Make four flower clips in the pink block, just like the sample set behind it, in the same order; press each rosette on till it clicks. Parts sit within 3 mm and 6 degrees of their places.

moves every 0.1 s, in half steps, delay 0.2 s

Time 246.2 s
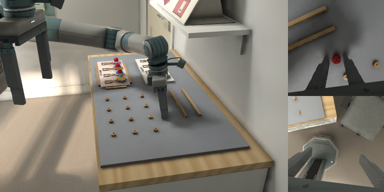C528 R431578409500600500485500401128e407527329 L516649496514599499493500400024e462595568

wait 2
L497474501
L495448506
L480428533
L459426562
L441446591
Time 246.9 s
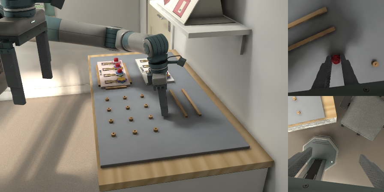C528 R431578409500600500485500401128e407527329 L516645496514599499493500400024e463594569

L429470610
L424490621e431488616
L423496625
L421498624
L422500622
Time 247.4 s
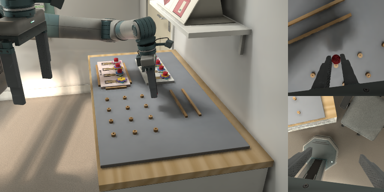C528 R431578409500600500485500401128e407527329 L504636514515599499493500400024e454590587

L422500622
L422498622
L422498622
L422498622
L422500620
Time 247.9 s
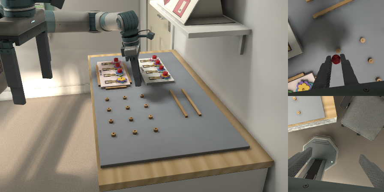C528 R431578409500600500485500401128e407527329 L488636540515599499493500400024e433586611

L426504613
L438514592
L454520569
L473518538
hold
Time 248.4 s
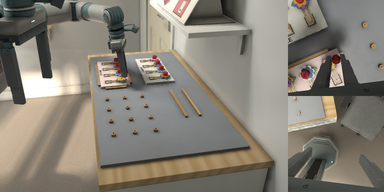C528 R431578409500600500485500401128e407527329 L473637565514599499493500400024e406575628

L496502505
hold
hold
hold
hold
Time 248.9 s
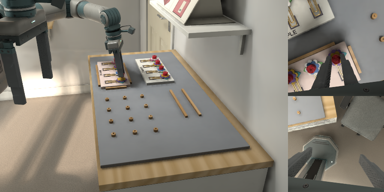C528 R431578409500600500485500401128e407527329 L469639570514599499493500400024e400573630

hold
L500498496
hold
hold
hold
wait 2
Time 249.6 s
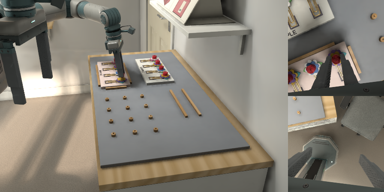C528 R431578409500600500485500401128e407527329 L470639569514599499493500400024e400573630

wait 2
L496498498
L496500500
L496504500
L496506500
L496508498
L496510498
L498508499
hold
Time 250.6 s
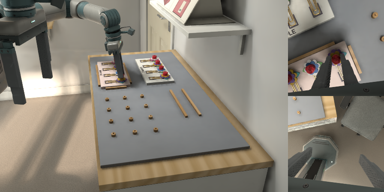C528 R431578409500600500485500401128e407527329 L469641569514599499493500400024e400573630

L498500499
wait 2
L496506498
L496514498
L496520498
L496526498
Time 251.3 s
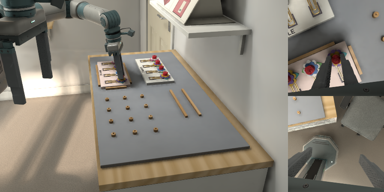C528 R431578409500600500485500401128e407527329 L469642569514599499493500400024e400573630

L496528498
L498528499
hold
hold
hold
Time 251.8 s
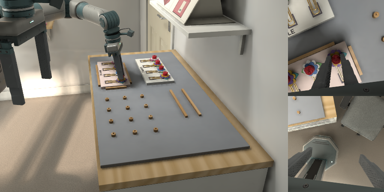C528 R431578408500600500485500401128e407527329 L469642569515599499493500400024e400573630

hold
L496520498
L496512500
L496506500
L496502498
L496500498
hold
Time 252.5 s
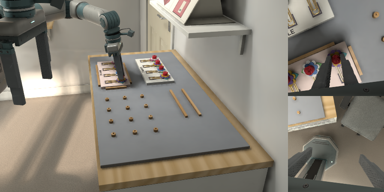C528 R431578409500600500485500401128e407527329 L469642569515599499493500400024e400573630

hold
L496500498500500500511
hold
hold
hold
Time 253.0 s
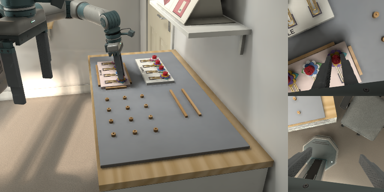C528 R431578409500600500485500401128e407527329 L469642569514599499493500400032e400573630

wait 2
L498482499
L498462499
L498434499
L498416499500500500540
L498404499500500500540
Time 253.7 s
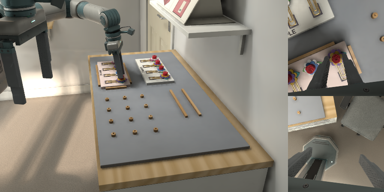C528 R431578409500600500485500401128e407527329 L469639569514599499493500400035e400573630

L496406498500500500540
L496418498500500500522
L498436499
L498460499
hold
